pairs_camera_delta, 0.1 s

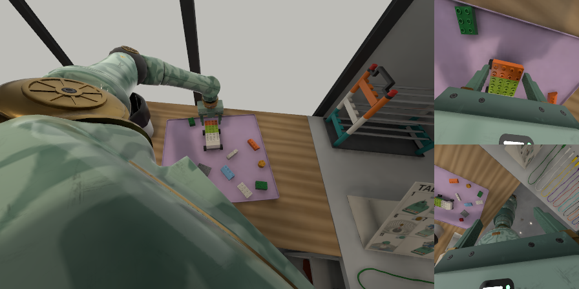R 346 32 175, 0 56 83, 68 61 -41, 110. L -30 -111 798, 0 55 83, 100 -8 6, 71. Base. Head 47 56. Camera 684, 0 -56 -83

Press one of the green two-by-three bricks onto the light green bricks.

R: position x=+0 y=+0 z=+0 | L: position x=-9 y=-16 z=-15 rotation rx=+0.0 ry=-0.3 rz=-0.4 | base forward=+0 left=+0 turn_left=+0.0 | head pan=+0.1 tilt=+0.0
